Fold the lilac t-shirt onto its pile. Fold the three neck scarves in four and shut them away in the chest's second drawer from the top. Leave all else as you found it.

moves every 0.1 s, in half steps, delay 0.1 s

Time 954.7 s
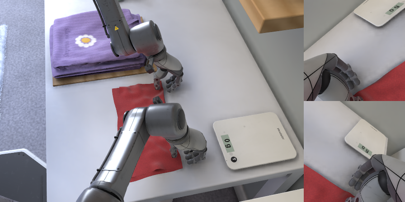C554 R525708356478598496596522516024t515531635i525571636m506571635r489571631e456636277 L513707419478598496404478483024t515469634i525429636m506429636r489429631e434597461

R484474518 L485486491502502498500
R483484516 L483494492
R481494516502494500500
R480496516 L479508492
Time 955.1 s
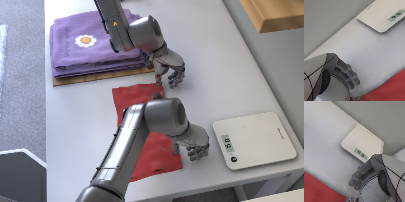C554 R526703356481598496597520516024t515531635i525571636m506571635r489571631e457633276 L515703419481598497403481483024t515469634i525429636m506429636r489429631e433594462

hold
hold
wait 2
L481506494
Le523534453
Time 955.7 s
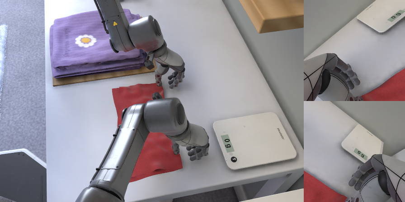C554 R526703356481598496597519517024t515531635i525571636m506571635r489571631e457633275 L514703419481598497403481483024t515469634i525429636m506429636r489429631e433594462

hold
hold
hold
R479492514502488500500t500497500i500503500m500503500r500503500 L476502496500508502500t499503500i500497500m500497500r500497500
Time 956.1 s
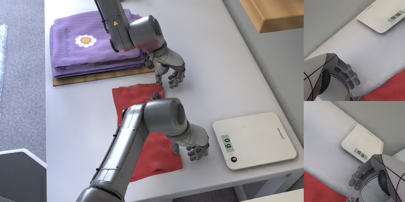C554 R526703356481598496597519517024t515531635i525571636m506571635r489571631e457634275 L515703419481598497403481483024t515469634i525429636m506429636r489429631e434593461

R477484514504480498500t499494500i500506500m500506500r500507500 L474494497502516500500t499507500i500493500m500493500r500493500
R477476514504474498500t499491500i500509500m500509500r500509500 L470486497502524498500t498510500i500490500m500491500r500491500
R475472513504468496500t498490500i500510500m500510500r500510500 L467480495502530496500t498510500i500489500m500490500r500490500
R475470511504466496500t498490499i500510500m500510500r500510500 L465478495502534496500t499509500i500491500m500491500r500491500e509506485
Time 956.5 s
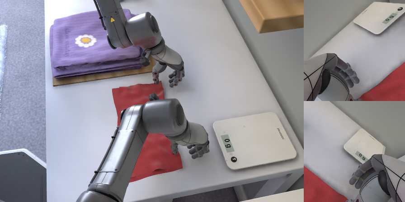C554 R525700356483598495595517526035t514525635i525577636m506577635r489577631e456632273 L513700419482598499402482493037t514476634i525423636m506422636r489422631e432592465

R477470508504466496500 L465480493502534496500e512500479
R479470508504466496500 L467480495502534496500
R479472508504466496500 L470480499501534494500i500499500
R479472508504466496500 L468480497499534494500
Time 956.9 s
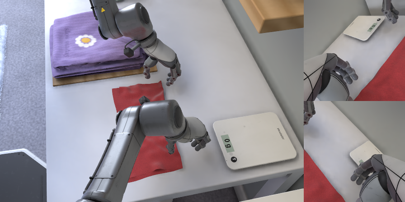C554 R523694356489599494587512548055t513515634i525586636m506587636r489587631e456628267 L507694417487599502402486516055t513484634i525414636m506414636r489413631e427587471

R479476508504466496500 L463486496500534496500
R477482506504466498500 L463492492500534498500
R475488507504466500500 L461500488500534500500e531484453
R475492509504468500500 L459502488498534500500e535480448
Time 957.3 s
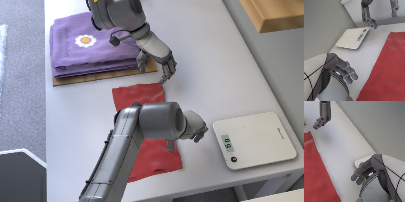C554 R522689357495600494573508568055t513515634i525586636m506587636r489587631e455624263 L503689416492600503408492539055t513485634i525414636m506414636r489413631e422585477

R473492509504468500500 L456504486498534500500e537476444
R473490509502466500500 L454506486496532502500e542478437
R473490509502466500500 L454508486496530504500e544474433
R471490511504466500500 L456506484496530502500e547474429
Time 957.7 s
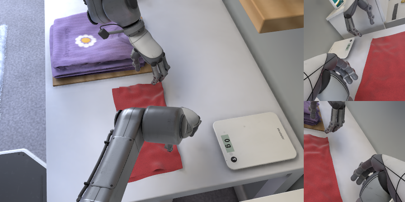C554 R519687357497600496554505584055t513515634i525586636m506587636r489587631e455620261 L497686414496600503421495561055t513485634i525414636m506413636r489413631e420580478

R469490511504466500500 L454506484496532502500
R469488511504466498500 L454506486496530502500
R467488513504466498500 L457508490498528500500
R465490516504464500500 L461512490500528500500
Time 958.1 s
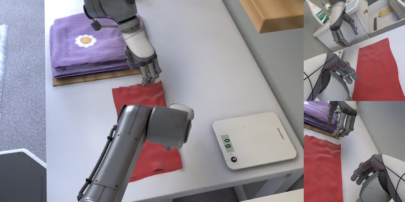C554 R515684358499600498532502595055t513515634i525586636m506587636r489587631e455617260 L491683411498600500438499578055t513485634i525414636m506413636r489413631e419575478

R466494520502464500500 L465514487500530502500e563482405
R464498526502464500500 L468516483500530502500e565490403
R465502530502462500500 L470518479498530502500e565502405
R463502532502462500500 L471516475498530502500e563514409
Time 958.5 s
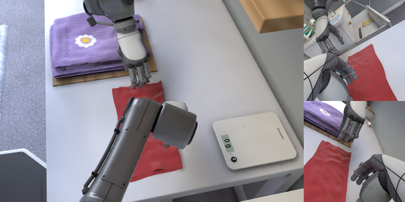C554 R512684361500600501506499600055t513515634i525586636m506587636r489587631e457617263 L485684408500600500461500592055t513485634i525414636m506413636r489413631e423568470

R459500532502462500500 L471516475498528502500
R461498530502468498500 L474514481498522502500
R464498526502474498500 L477512486498516502500e546534441
R466496522 L483510492498508502500e541536450
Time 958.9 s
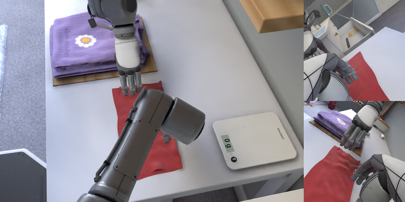C554 R510685364500600502487498599055t513515634i525586636m506587636r489587631e458618267 L482685404500600499479501598055t513485634i525414636m506413636r489413631e426567465

Le538536454
hold
hold
hold
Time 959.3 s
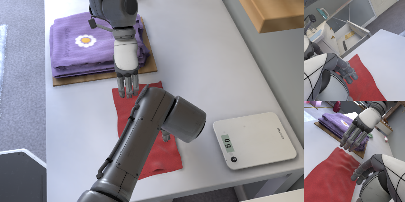C554 R509686365500600502483498598055t513515634i525586636m506587636r489587631e458619268 L481686402500600499483501598055t513485634i525414636m506413636r489413631e426567464

hold
R473494515 L492506501500500500500
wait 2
L492506503
hold
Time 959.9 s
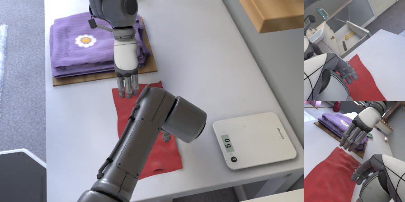C554 R509686365500600502483498598055t513515634i525586636m506587636r489587631e458619268 L481686402500600499483501599055t513485634i525414636m506413636r489413631e426567464

hold
R472498523 L493514493
R471506533500490498500 L494522482500498502500
R470514543e521526586 L497530472
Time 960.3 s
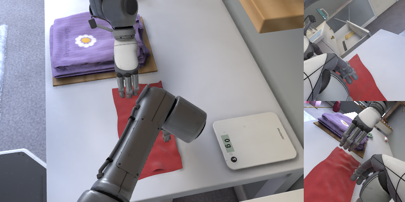C554 R510686366500600502483498598055t513515634i525586636m506587636r489587631e458619269 L481686402500600499483501599055t513485634i525414636m506413636r489413631e427568464

R469520551502490498500 L501534466500498500500
R469522553502490498500 L500536464500496500500
R467522556 L498536464
R465518556502488498500 L498536464
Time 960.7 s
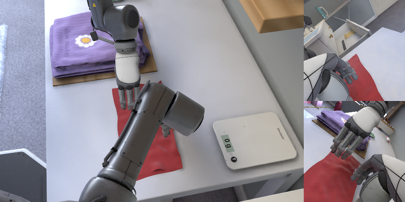C554 R509692373500600502481498598055t513515634i525586636m506587636r489587631e460622276 L482692395499600499482501598055t513485634i525414636m506413636r489413631e431574460

R463518556 L498538462500496500500
R463518556502488498500 L500538464
R461518556 L499540466
R457522551504488498500 L497546474
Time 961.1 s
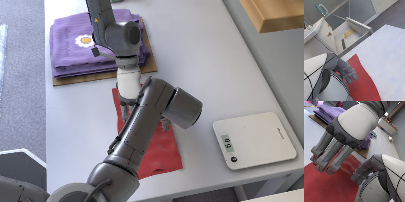C554 R510699381499600501479499598055t513515634i525586636m506587636r489587631e461626285 L484699386499600499481501598055t513485634i525414636m506413636r489413631e435582456

R452524545 L494550482
R452516539 L493542489
R453506537 L493534495
R455494533 L492522497
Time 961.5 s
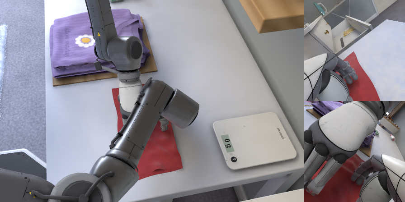C554 R509707385499600501480499598055t513515634i525586636m506587636r489587631e461631290 L485707381499600499481501598055t513485634i525414636m506413636r489413631e437590453

hold
hold
hold
hold
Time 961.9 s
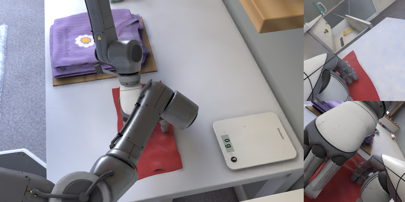C554 R509709386499600501480499598055t513515634i525586636m506587636r489587631e460632291 L485709381500600499481501598055t513485634i525414636m506413636r489413631e437592453

hold
hold
R451478533
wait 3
R453486531 L488514501
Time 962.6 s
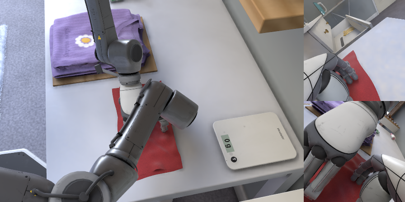C554 R509708386499600501480499598055t513515634i525586636m506587636r489587631e460632291 L485709381500600499481501598055t513485634i525414636m506413636r489413631e437592453

R453490531 L488520501
R453492531 L488524501
R453492531 L488522501
L488518501
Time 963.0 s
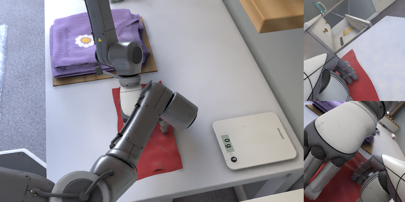C554 R509711386499600501480499598055t513515634i525586636m506587636r489587631e460633292 L485711381500600499481501598055t513485634i525414636m506414635r489413631e438594452

R451482531
Lm500499500
hold
Rt500503500i500498500m500498500r500498500 Lt500498500i500502500m500502500r500502500
Rt501506500i500495500m500495500r500495500 Lt501495500i500505500m500505500r500505500
Ri500495500r500495500
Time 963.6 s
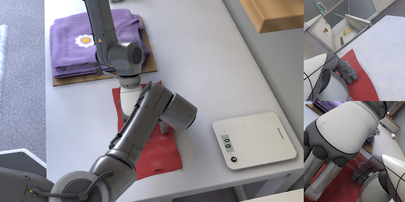C554 R509711386500600501480499598055t513515634i525586636m506586635r489587631e460634292 L485711381500600499481501598055t513485634i525414636m506414635r489413631e438595452

Ri500495500m500495500r500495500 Lt501495500i500505500m500505500r500505500
Rt501504500i500495500m500495500r500495500 Lt501495500i500505500m500505500r500505500
Ri500495500m500495500r500496500 Li500506500
R453484531t501504500m500497500 Lt501495500
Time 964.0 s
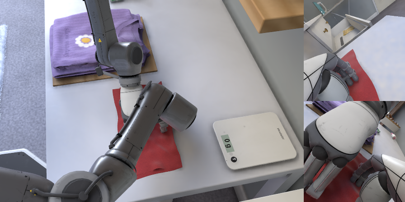C554 R509711386499600501480499598044t514520634i525580636m506580635r489580631e460634292 L485711381500600499481501598046t513481634i525418636m506420635r489420631e438595452

Lt500499500i500501500r500502500
Rt500507499i500495499m500498499r500497500 Lt501484497i499509498m500505499r500505500
Rt502521495i499487497m500494498r500494500 Lt503471492i498516496m500509498r500505500
Rt503529491i498482495m500491497r500494500 Lt503472492i498517496m500509498r500505500
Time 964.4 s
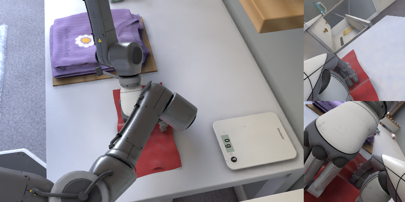C554 R509711386499600501480499598037t514523634i525577635m506577635r489577631e460634292 L485711381500600499481501598037t514476634i525423635m506424635r489424631e438595452

Rt501519495i499489497m500493499r500495500 Lt500488497i500508499r500505500
Rt499502500i500497500r500495500 Lt498503502i501501501m500503500r500506500
Rt497493504i501501502m500499502r500495500 Lt497508503i501499501m500501501r500505500
Rt497492504i500502502r500495500 Lt498508503m500501501r500505500
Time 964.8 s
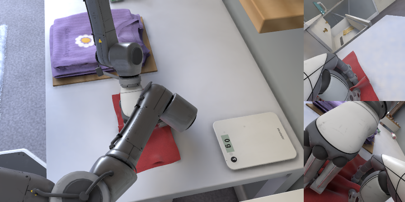C554 R509712386499600501480499598004t518545629i524563632m506568633r489570631e460634292 L485711381500600499481501598004t518455629i524436633m506432633r489431631e438595452

Rt498493503m500499501r500495500 Lt498507502i500498501
Ri500501501m500499501r500496500 Lt498505502i500497502m500500501
Rt499496501r500497500 Lt499504502
R453482531t499496501i501501501 Lt499503501r500501500
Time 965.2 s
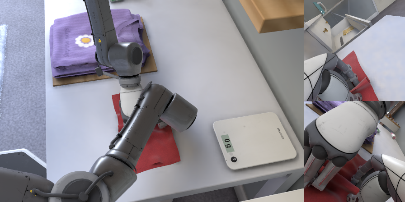C554 R509711386499600501480499598012t517537632i524564634m506567634r489564631e460634292 L485711381500600499481501598013t516464632i524436634m506433634r489436631e438595453

Rr500499500 Lm500501501r500502500
Rt499497501
Rr500499500
hold
Rt500504499i500498499m500498499 Lt500495499i500501500m500502500
Rt501517494i499490497m500494498 Lt502481494i499509497m500505498
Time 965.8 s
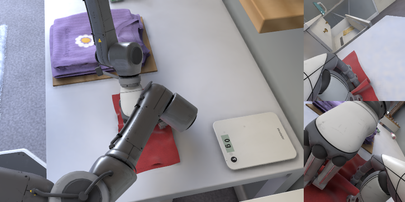C554 R509711386499600501480499598014t516535633i525564635m506566635r489561632e460634292 L485711381500600499481501598015t516466633i524435635m506434635r489438631e438595452

Rt503530487i498483493m500490496 Lt503468487i498516494m500509496
Rt503531484i497482492m500490496r500499500 Lt504468484i498518492m500510495r500501500
Rt503528486 Lt503472485m500509496r500502500
Rt503528486i498483493m499490497r500498500 Lt503473485i498518492m499510496r500503500
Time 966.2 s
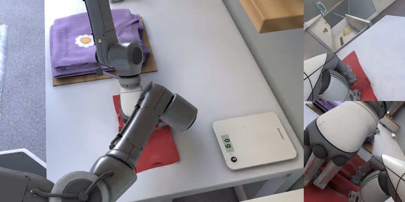C554 R509712386499600501480499598000t518544630i523560633m507562633r489561632e460634292 L485711381500600499481501598000t518454630i524439633m507438633r489438631e438595452

Rt503528485i499481492r500498500 Lt503472485i498519492r500503500
Rt503529485i497480492m499488496r500497500 L488512501t503472485m499511496r500503500
Rt503530484m500487495r500496500 Lt503471485i498520492r500503500
Rt504531484m500486495 Lt503471484m500512495
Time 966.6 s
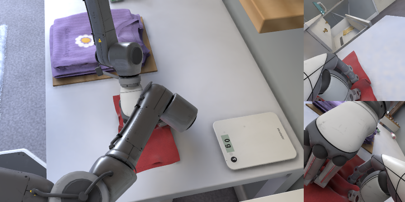C554 R509711386499600501480499598000t518544631i531557633m506562635r489559632e460634292 L485711381500600499481501598000t518454631i526439634m506439634r489440632e438595452

Rt504532483r500496499 Lt503470484i494519491r500504499
Rt504533483 Lt503470484i491517492m500513495
Rt504533483i490483492m498486494 Lt503470484r500504499
Rt504533483 Lt503470484
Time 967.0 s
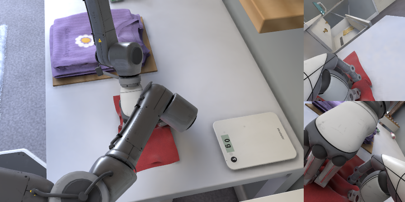C554 R509711386500600501481499598000t518544632i531557634m507562635r489556632e460634292 L485711381500600499481501598000t518454631i530441634m507439635r489441632e438595452

Rt504533483i490482492m499485494 Lt503470484i492519491m499513494
Rt504533482r500498500 Lt503469484r500504499
Rt504533482i492479490 Lt503470483i495522490m498513494
Rt504533482i498476489 Lt504469483
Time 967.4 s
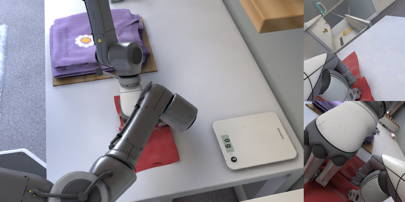C554 R509711386499600501480499598000t518545632i522560635m507560635r489554632e460634292 L485711381500600499481501598000t518453631i520438635m507441635r489444632e438595452

Rt504533482 Lt504469483
Rt504534482m499486494 L488514503t504469483
R451480531t504534481i496476488r500499500 L488510503t504469483i500524489
R451476531t504534481 L488504503t504469483
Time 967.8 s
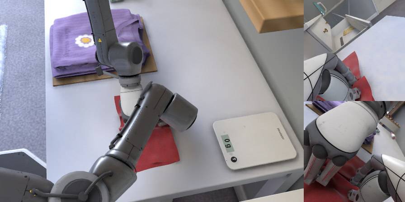C554 R509711386499600501480499598000t518545632i524559636m507561636r489554632e460634292 L485711381500600499481501598000t518453631i521438635m505441635r489445632e438595452

R453468531t504534481m498485493r500498499 L488496501t504469483m501512494
R455458531t504534482e504498562 L488488501t504469483
R453454531t504535481e506496562 L488484501t504469483m500513494r500501500
R451454531t504534482 L486484501t504469483r500502500
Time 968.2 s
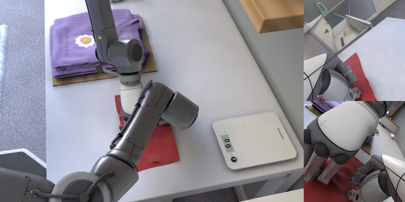C554 R510707385499600501481499598000t518545632i526559635m505560636r489553631e461631291 L486707381500600499481501598000t518453631i524438635m508440635r489444632e437591453

R451458529t504534481 L486486499t504469483i497525489
R453458529t504534481 L488486499t504469482r500502499
R454458527t504534481 L488486501500498502500t504468482
R454458527t504534481 L488486501t504468482m498514493r500502499
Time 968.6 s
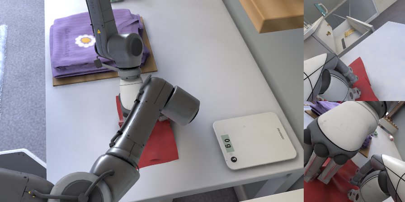C554 R510703385499600501480499598000t518545632i526559635m505560636r489553631e461629289 L486702381500600499481501598000t518453631i525439636m507440636r489445632e437587453

R453460529t504534481 L488486501t504468482
R452460527502488498500t504534481 L488486501t504468482
R454460525t504534481 L488484501t504468482
R456462524t504534481 L488486499t504468482
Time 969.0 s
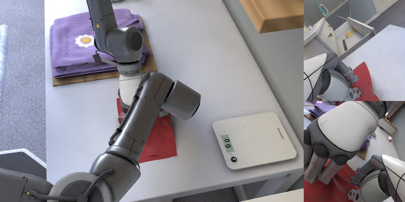C554 R509697385500600501480499598000t518545632i526559635m505560636r489553631e462626288 L486697381500600499480501598000t518453631i525439636m505442635r489446632e436582453

R456466524t504534481 L490490499t504468482
R456472524t504534481 L490494501t504468482
R456478524t504534481 Lt504468482
Rt504534481 Lt504468482
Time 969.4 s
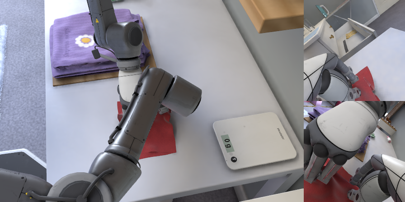C554 R509693385500600501480499598000t518545632i526559635m505560636r489553631e462624287 L485693381500600499481501598000t518453632i525439636m504442635r489446632e435577452

Rt504534481 Lt504468482
Rt504534481 Lt504468482
Rt504534481 Lt504468482
Rt504534481 Lt504468482
Rt504534481 Lt504468482
Rt504534481 Lt504468482
Rt504534481 Lt504468482
Rt504534481 Lt504468482
Rt504534481 Lt504468482
Rt504534481 Lt504468482
Rt504534481 Lt504468482
Rt504534481 Lt504468482
Rt504534481 Lt504468482
Rt504534481 Lt504468482
Rt504534481 Lt504468482
Rt504534481 Lt504468482
Rt504534481 Lt504468482
Rt504534481 Lt504468482
Rt504534481 Lt504468482
Rt504534481 Lt504468482
Rt504534481 Lt504468482
Rt504534481 Lt504468482
Rt504534481 Lt504468482
Rt504534481 Lt504468482
Rt504534481 Lt504468482
Rt504534481 Lt504468482
Rt504534481 Lt504468482
Rt504534481 Lt504468482
Rt504534481 Lt504468482
Rt504534481 Lt504468482
Rt504534481 Lt504468482
Rt504534481 Lt504468482
Rt504534481 Lt504468482
Rt504534481 Lt504468482
R456482523t504534481 L490504501t504468482
R456474523t504534481 L490496501t504468482
R456464523t504534481e508500559 L490484501t504468482
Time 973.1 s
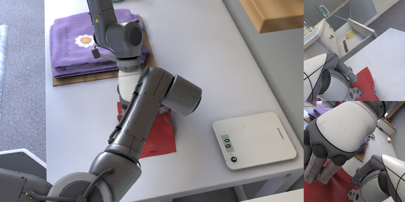C554 R509693386500600501480499598000t518545632i526559635m505560636r489553631e462624287 L485693381500600499481501598000t518453632i525439636m504442635r489446632e435577452

R456454521t504534481 L490474501t504468482
R458446520t504534481 L490468501t504468482
R458446520t504534481 L492466499t504468482
R456448519t504534481 L490466499t504468482
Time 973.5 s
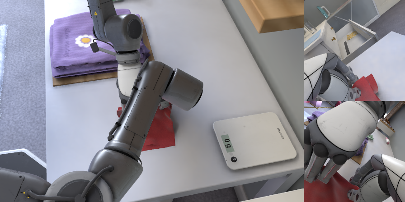C554 R509686385500600501480499598000t518545632i526559635m505560636r489553631e463619286 L485686381500600499481501598000t518453632i525439636m504441635r489446632e434571452

R458448518t504534481 L490466499t504468482
R457448516500490498500t504534481 L490468499t504468482
R457450514t504534481 L490468497500500502500t504468482
R455456509502492500500t504534481 L485468493500502502500t504468482
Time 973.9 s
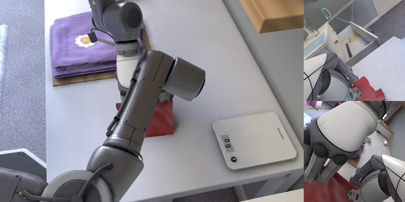C554 R509677385500600501481499598000t518545632i526559635m505560636r489553631e464615284 L485677381500600499480501598000t518453632i525439636m504442635r489446632e431562450

R452460499502496500500t504534481e507496531 L480472486498504502500t504468482
R451462491500498498500t504534481 L478476480498504502500t504468482
R453464491500500498500t504534481 L476476476500506502500t504468482
R455468488500500500500t504534481 L476480476500506502500t504468482
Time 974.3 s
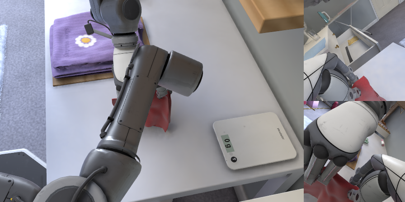C554 R507669382500600501484499599000t518545632i526559635m505560636r489553631e463609279 L483669378500600498484501599000t518453631i525439636m504442635r489446632e429555447

R456472484500500500500t504534481 L478482476498506502500t504468482
R456480480500500500500t504534481 L477486472498506502500t504468482e528516439
R457490476500502498500t504534481 L475496468498506502500t504468482
R459496472500504498500t504534481 L474502464498506502500t504468482i495525488
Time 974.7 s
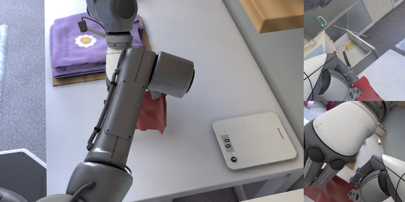C554 R503664376500600502490498599000t518545632i526559635m505560636r489553631e461606271 L479664372498600498490501599000t518453632i525439636m504442635r489446632e428549442

R461500470500504500500t504534481 L475506466500506502500t504468482
R463500470500504500500t504534481 L475506466500506500500t504468482
R467500467498504500500t504534481 L474504464498506500500t504468482m501513493
R469500467498506500500t504534481 L473504467498506502500t504468482
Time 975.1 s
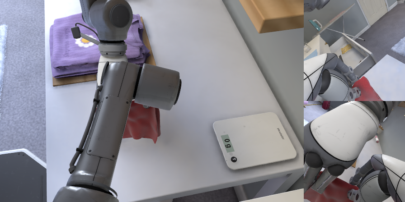C554 R498663369500600502495498600000t518545632i526559635m505560636r489553631e457605261 L474663364498600499495501600000t518452631i527440636m504442635r489446632e429549437

R471500469500506500500t504534481 L473504467498506502500t504468482
R473502471500506500500t504534481 L475504468498506502500t504468482
R480502478498504500500t504534481 L479504476t504468482
R487502487498502500500t504534481 L487504487500502500500t504468482
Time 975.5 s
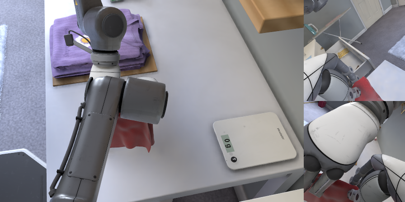C554 R494663361500600502501498600000t518545632i526559635m505560636r489553631e453604253 L470663357497600498501502600000t518452631i527440636m506441635r489446632e430549432

R492502497t504534481 L492506497t504468482r500501500
Rt504534481 Lt504468482m500514493
Rt504534481 Lt504468482
Rt504534481 Lt504468482
